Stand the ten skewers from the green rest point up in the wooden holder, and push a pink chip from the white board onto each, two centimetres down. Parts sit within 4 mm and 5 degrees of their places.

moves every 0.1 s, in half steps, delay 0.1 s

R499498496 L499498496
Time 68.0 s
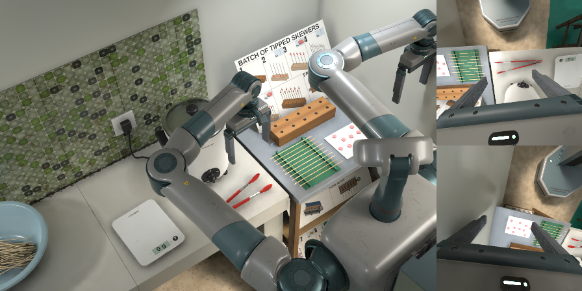C548 R637815585500600500421500438128e560759552 L501819533500600500421500438128e449762465

B500501505
B501504518
L499498496 B503508535
R495494495 B504511550
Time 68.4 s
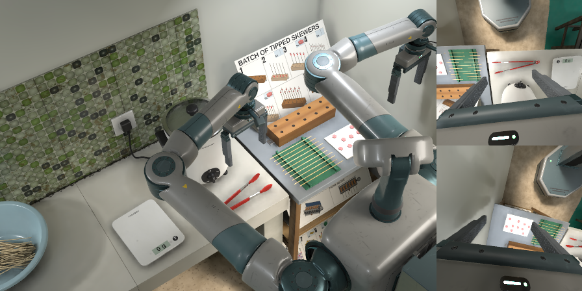C548 R630816587499600499424499436128e556759551 L496819529499600500423499436128e448762462

B504514561
B504515566
B504515566
B503513560
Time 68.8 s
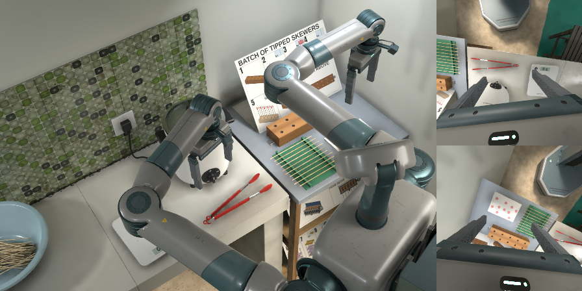C548 R591815590500600500436500423128e528759543 L470819509500600500436500423128e436762436

B503511549
B502508534
B501504517
hold
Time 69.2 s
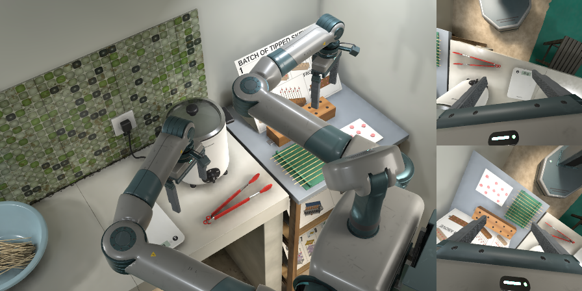C548 R565815587501600500447500415128e505759531 L455819492500600500447500415128e429762413

hold
hold
hold
hold
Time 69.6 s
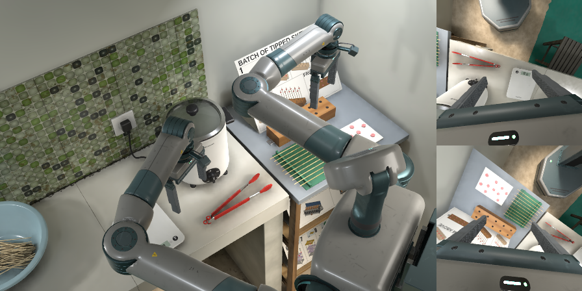C548 R565815588500600499447500415128e504759531 L455819492500600500447500415128e429762412

hold
hold
hold
R501496498 L501496498
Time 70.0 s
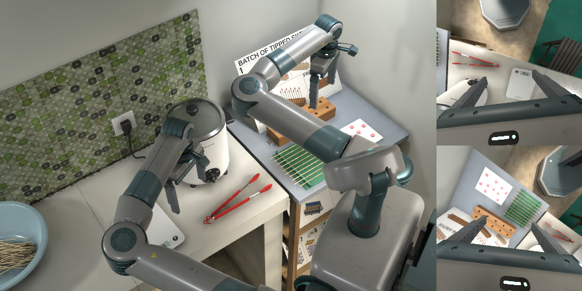C548 R565815588500600500447500415128e504759531 L455819492500600500447500415128e429762412

R499488496e498494499 L501488496e501494502
R499474496e498480499 L499474496e501480502
R501458496e498464499 L501458496e501464502
R503444497e499452498 L501446498e501452502
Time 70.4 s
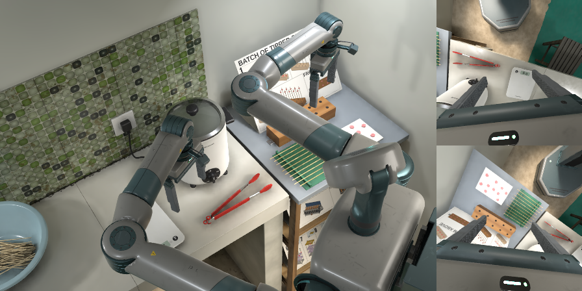C548 R565813588500600500447500415128e504757531 L455816492500600500447500415128e429760412

R501436498e499446498 L501436498e503446503
R501438498e499448498 L501440498e503448503
R501446498e499456498 L501446498e501454502
R501452498e498460499 L499454498e501458502
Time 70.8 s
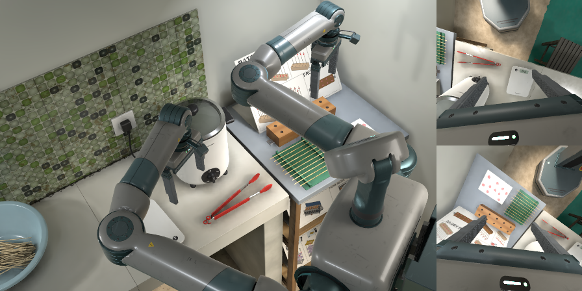C548 R565802588500600500447500415128e504748531 L455806492500600500447500415128e430751412

R499452498e498458499 L499452498e501458502
R499452496e498458499 L501452496e501456502
R501450496e498456499 L501450496e501456502
R501450496e498456499 L501450496e501456502
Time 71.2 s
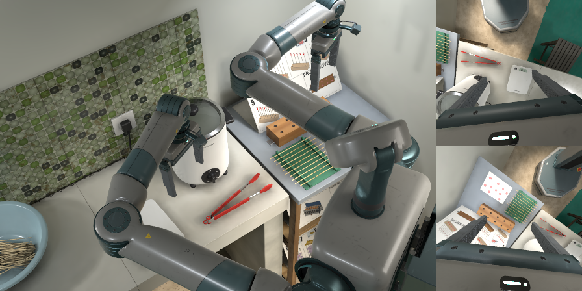C548 R565794588500600500447500415128e504740531 L455798492500600500447500415128e430743412

R501450498e498456501 L501450498e501456502
R501448498e498454501 L501448498e501452502
R501444498e498450499 L501446498e501450502
R501444496e498450499 L501446498e501450502
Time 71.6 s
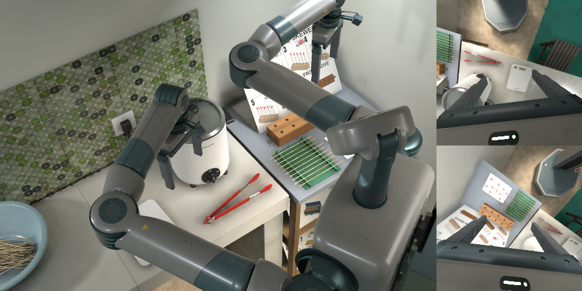C548 R565786588500600500447500415128e504732531 L455789492500600500447500415128e430735412

R501452496e498454499 L501454496e501454502
R501466496e498468499 L501468496e499466502
L501484496
hold
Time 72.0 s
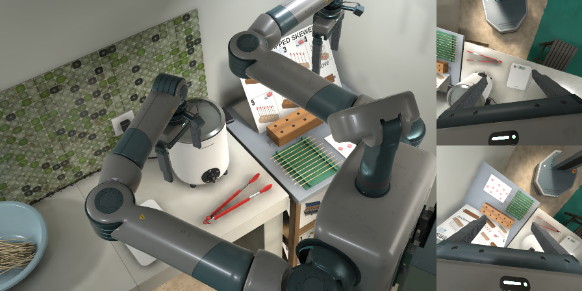C548 R565779588500600500447500415128e504723531 L455782492500600500447500415128e429726412

hold
hold
hold
hold
R510500499503506495500
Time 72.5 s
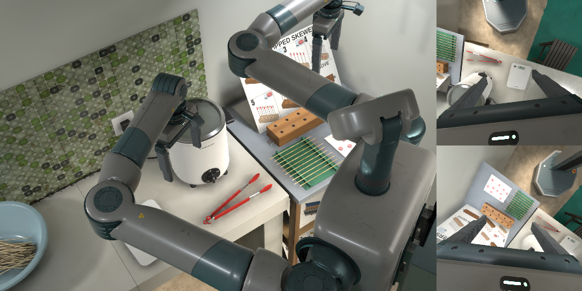C548 R565778588500600500447500415128e504722531 L455782492500600500447500415128e429725411

R518506503506510492500
R516506504506510492500e495548504
Re499574513
Re505588519
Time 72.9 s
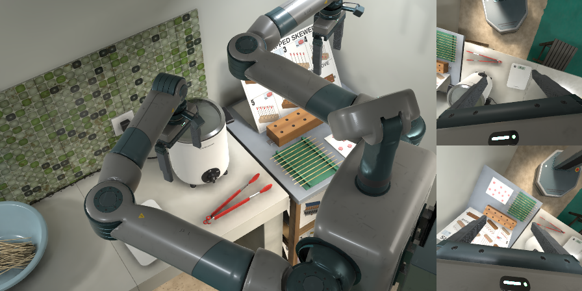C548 R567779589504600502443504418128e503725531 L455782492500600500447500415128e429725411

Re510588522
Re517586522
Re521584523
R503496497500502500460e525578524
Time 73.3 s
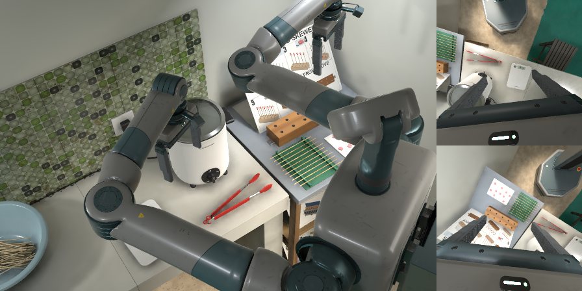C548 R567780589505600502443505418128e505740534 L455782492500600500447500415128e429725412

R520506505506512490460e510556506
R543518513515526479460e494536487
R565526524526542468460e484548471
R581526530534550459460e492578471
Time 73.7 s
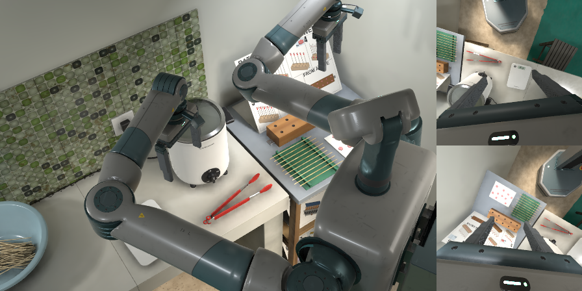C548 R570781590510599505438510422084e507751536 L455782492500600500447500415128e429725411

R588522534542554457460
R591514537548554456465
R587502536555552458500
R580492534560548461500
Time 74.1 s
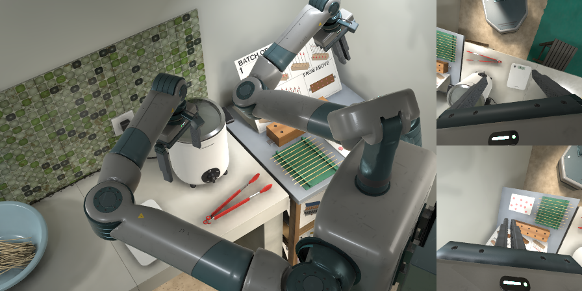C548 R584785596537591520424542450008e507766532 L455782492500600500447500415128e429725411

R573482532565542464500
R566474530570536466500
R557464526572530468500
R548458524577524471500
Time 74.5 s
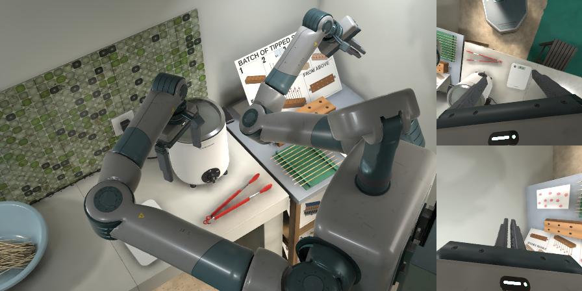C548 R598784603563569536429570492008e512786525 L455782492500600500447500415128e429725411

R535450522580516476500
R524446518582510480500
R510440514583502484500
R498440509583496485500
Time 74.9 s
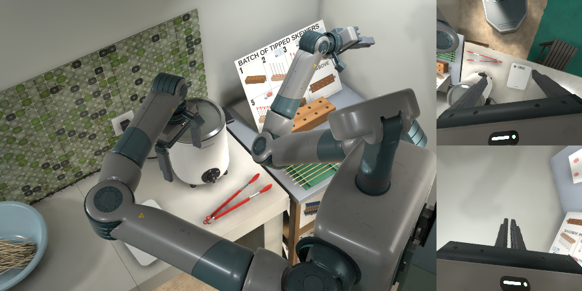C548 R604776607577537552441573535008e520805516 L455782492500600500447500415128e429725412

R485440504584486487500
R475440499583480492500
R462440492579472495500
R452442484578464497500
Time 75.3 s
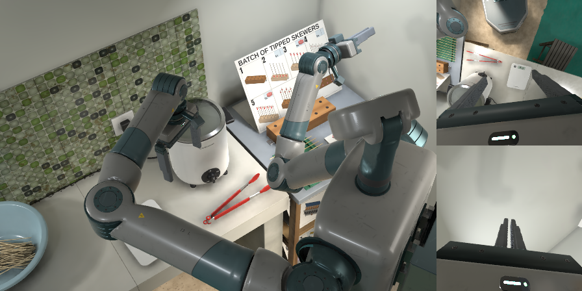C548 R603766609575501566443552564008e530821505 L455782492500600500447500415128e429725412

R444448476573456501500e576570423
R435452468569450504500e574562424
R431456459566446505500e568554421
R426460450562442506500e552542419
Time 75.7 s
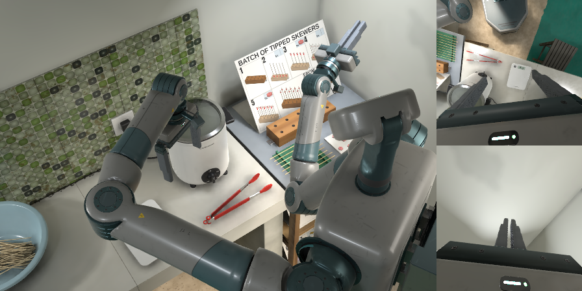C548 R593757606558469575427522565008e543833492 L455782492500600500447500415128e429725412

R427468445554442506500e547532423
R435474443546446508500e561532436
R439480444539448508500e596536449
R440482442536444509500e637540464 L501498498
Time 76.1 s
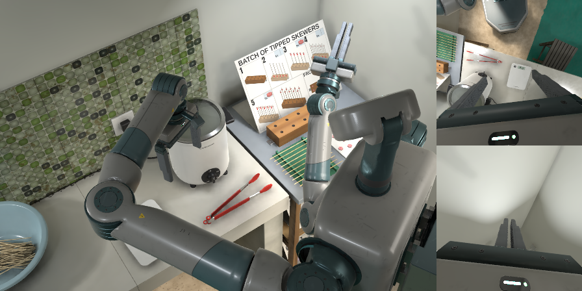C548 R581751597534446577409499540008e553840479 L455782492500600500447500415128e429725412

R440484440534438511500e683538481
R446490453529436521500e685526503
R452498476521434532500e658512525
R461506515509438541500e588500542
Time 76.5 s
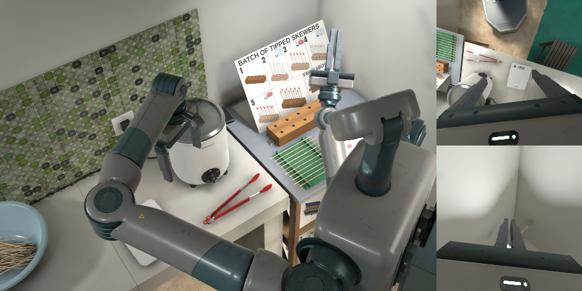C548 R570749588513432573401487505008e578846473 L455782492500600500447500415128e429725412

R469516554497440551500e522496550
R469524585484444556500e467494553
R466532603476444556500e459490561
R454540606469446554500e485488573
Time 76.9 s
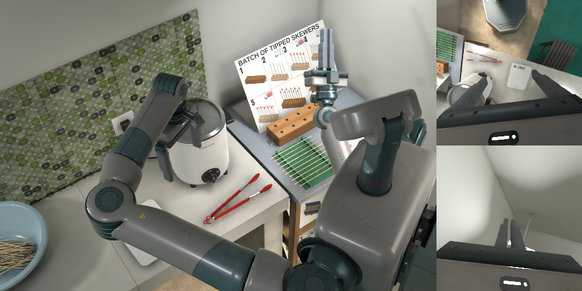C548 R564752595505434575413460471008e587846481 L455782492500600500447500415128e429725412

R446550606464446551500e521484583
R432560600458448545500e548480591
R420570595455450539500e558474592
R411576583453452534500e560470591
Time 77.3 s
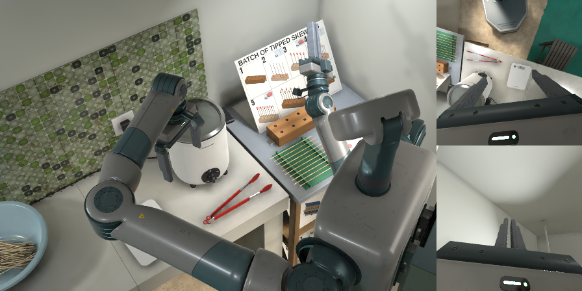C548 R555760614497450587443429458008e587844494 L455782492500600500447500415128e429725412

R406582572450454528500
R402588558448456523500
R403594545447456517500
R403602533444458513500e555456580
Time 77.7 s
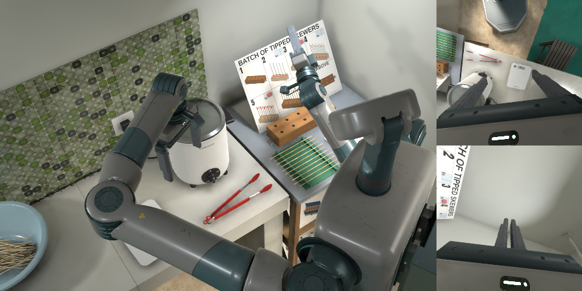C548 R539774628480474594469410469008e596839508 L455782492500600500447500415128e429725412

R406606520442460510500e555452578
R408612505439462506500e552448577
R414616490438464502500e547446574
R423620476437464499500
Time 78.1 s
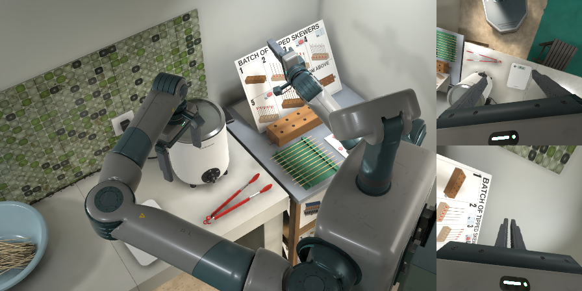C548 R522793633459503591481402495008e605832520 L455782492500600500447500415128e429725411

R432620463436464495500
R444622447433466491500
R455620436432468488500e530442564
R472618423431470482500
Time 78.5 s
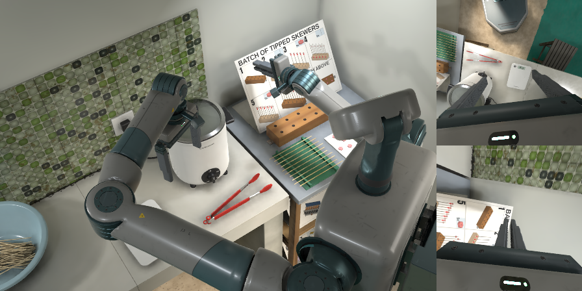C548 R510814628442535574478406527008e612823531 L455782492500600500447500415128e429725411

R489614416432472477500
R512608408430474473500
R531600402432478471500
R554588402433482467500
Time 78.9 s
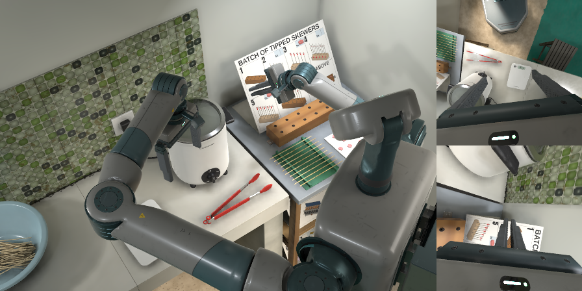C548 R507835615439566543462427557008e616815540 L455782492500600500447500415128e429725411

R572578406436488464500e511452540
R593568416441494458500e515448539
R608562425447500457500e517454533
R609552437455504458500
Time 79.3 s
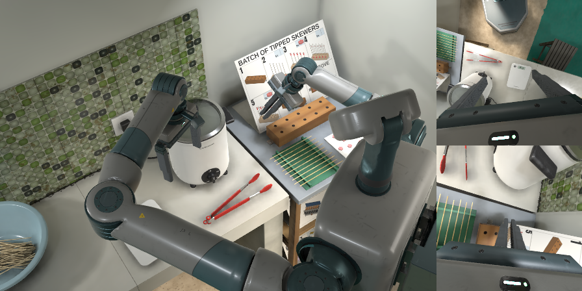C548 R518850600453588510446463575008e619807546 L455782492500600500447500415128e429725411

R602542447463508463500
R581530461474508472500
R559520473482506480500
R535510484491502488500
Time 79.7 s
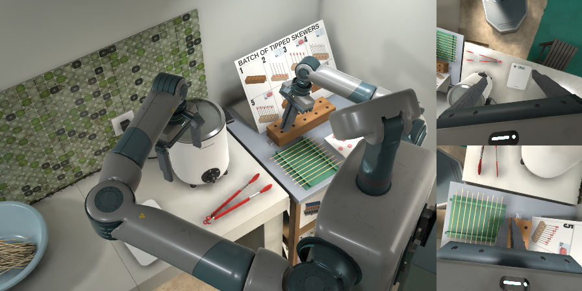C548 R535859591473596490444494583008e622803548 L455782492500600500447500415128e429725411

R518504491
hold
hold
hold
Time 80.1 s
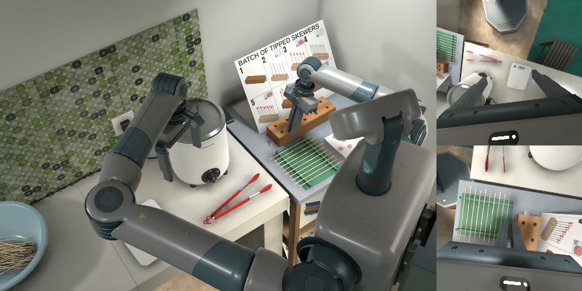C548 R540860589478597486445500584008e623802548 L455782492500600500447500415128e429725411

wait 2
R499496496
R498494494
hold
R501496496
hold
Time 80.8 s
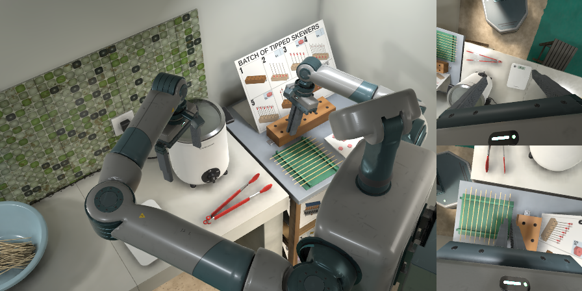C548 R540860589478597486445500584008e623802548 L455782492500600500447500415128e429725411

hold
R505512496500502500500
R509528493
R512548492
R514556492502502499500
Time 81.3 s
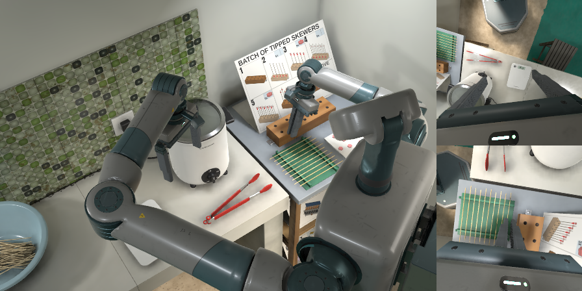C548 R541863588478597486446500584008e624803547 L455782492500600500447500415128e429725411

R513556494
R512548497
R506528498
R503512497
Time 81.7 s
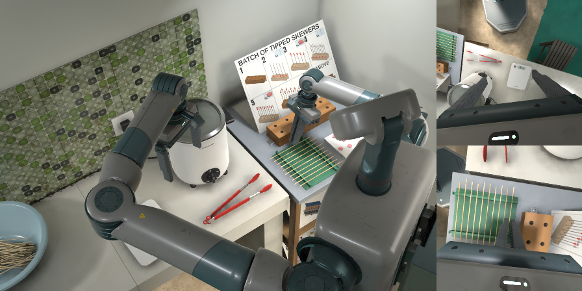C548 R543873588478597486446500584008e624806544 L455782492500600500447500415128e429725411

hold
hold
hold
R499502498
R500510500
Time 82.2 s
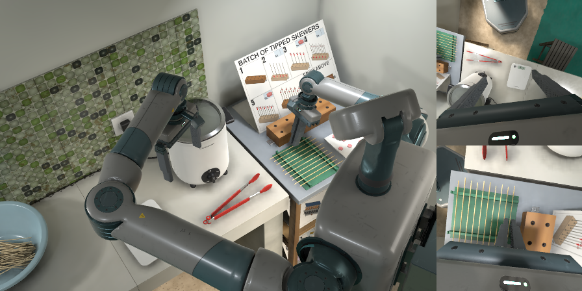C548 R543874588478597486446500584008e624807544 L455782492500600500447500415128e429725411

R500520500
R499524498
R499522498
R499516498
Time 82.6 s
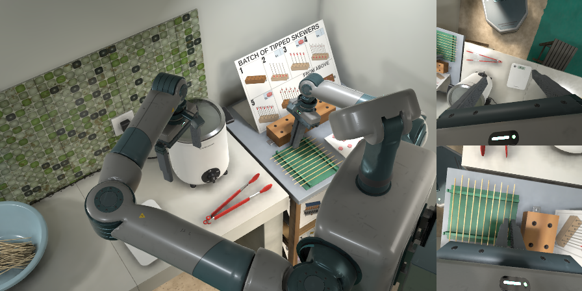C548 R543878588479597486446500584008e623808543 L455782492500600500447500415128e429725411

hold
hold
hold
R501498498500500500492
hold
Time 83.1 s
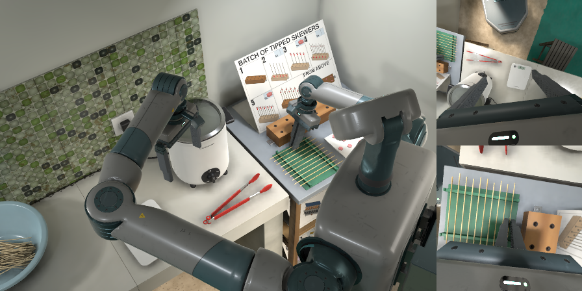C548 R542879588478597486446500584008e623809543 L455782492500600500447500415128e429725411

hold
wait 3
R501490498
R502482499502500499500
R508464508507498496500
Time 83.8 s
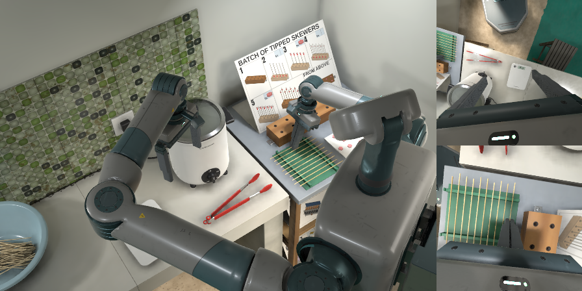C548 R543879588479597486446500584001e623809543 L455782492500600500447500415128e429725411

R515448519515494488500
R530430533527488478500
R540416549537482469500
R551406565547476460500
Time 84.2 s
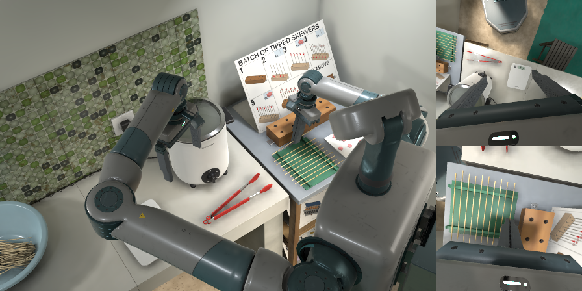C548 R545872591485599494444497582001e625804546 L455782492500600500447500415128e429725411

R559400577554474454500
R563400584559472451500
R564404588561472450500
R562412589563472450500
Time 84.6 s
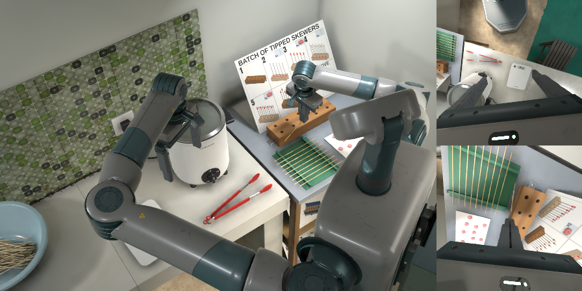C548 R554856604509597524430489571001e626792554 L455782492500600500447500415128e429725411

R560422589565474449500
R555434588565476449500
R551448588565476449500
R549464586563478451500
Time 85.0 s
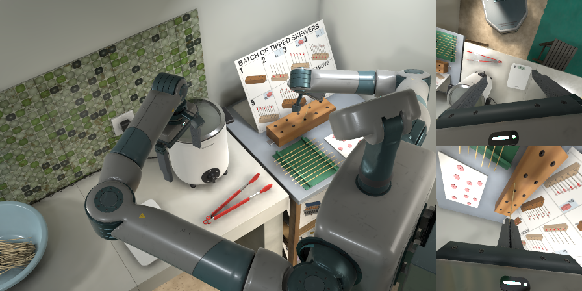C548 R565842620529574560416489554001e627784557 L455782492500600500447500415128e429725411

R543478580560480454500e493514496
R535494565552484463500
R524504549540486472500
R516510529526492482500
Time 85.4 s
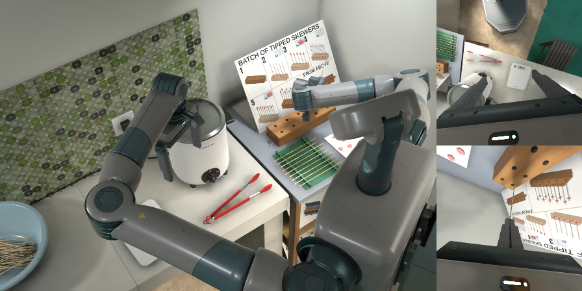C548 R572837635536539585409497540001e627785557 L455782492500600500447500415128e429725411

R510510514514496490500
hold
R501504498
hold
